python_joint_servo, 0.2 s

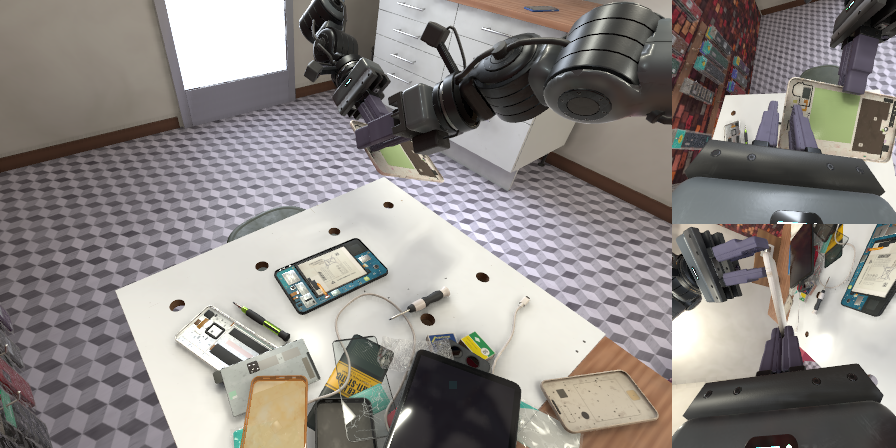R joints -5 56 -40 122 -29 9 -92, 289 -63 218, 17 92 -34, 40 -38 -83, 5. L joints 51 50 -86 124 -23 -20 -150, 377 -2 253, 26 -75 -61, -92 2 -40, 19. Torso joints 528. Camera 723 353 520, -47 -58 -66, -80 60 5
right.servo_j([-0.082, 0.977, -0.705, 2.121, -0.500, 0.150, -1.606])
right.gripper.move(0.005)
left.servo_j([0.892, 0.874, -1.507, 2.161, -0.408, -0.345, -2.621])
left.gripper.move(0.019)
torso.move(0.528)

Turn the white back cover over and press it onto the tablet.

right.servo_j([-0.082, 0.977, -0.705, 2.120, -0.500, 0.152, -1.606])
left.servo_j([0.894, 0.877, -1.506, 2.162, -0.410, -0.343, -2.619])
left.gripper.move(0.023)
